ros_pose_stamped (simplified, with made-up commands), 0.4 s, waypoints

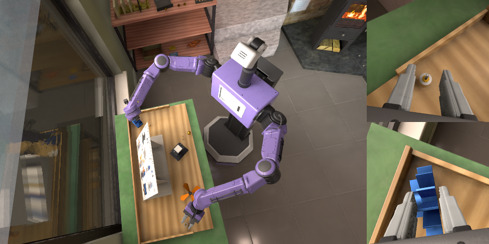R 604 -410 96, 2 -34 -94, -100 -5 0, 34. L 752 318 108, 70 17 -70, 23 -97 0, 36. Base. Camera 633 308 1314, -19 -35 -92, -76 64 -9
right_pose: {position: {x: 0.6035, y: -0.4097, z: 0.0964}, orientation: {x: 0.713, y: -0.679, z: 0.126, w: 0.120}}
right_gripper: {position: 0.0339}
left_pose: {position: {x: 0.7524, y: 0.3183, z: 0.1076}, orientation: {x: -0.914, y: -0.108, z: -0.387, w: 0.046}}
left_gripper: {position: 0.0362}
base: {forward: 0.0000, left: 0.0000, turn_left: 0.000}

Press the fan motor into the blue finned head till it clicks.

right_pose: {position: {x: 0.6032, y: -0.4095, z: 0.0965}, orientation: {x: 0.712, y: -0.680, z: 0.124, w: 0.123}}
right_gripper: {position: 0.0000}
left_pose: {position: {x: 0.7521, y: 0.3186, z: 0.1081}, orientation: {x: -0.915, y: -0.104, z: -0.388, w: 0.047}}
base: {forward: 0.0000, left: 0.0000, turn_left: 0.001}
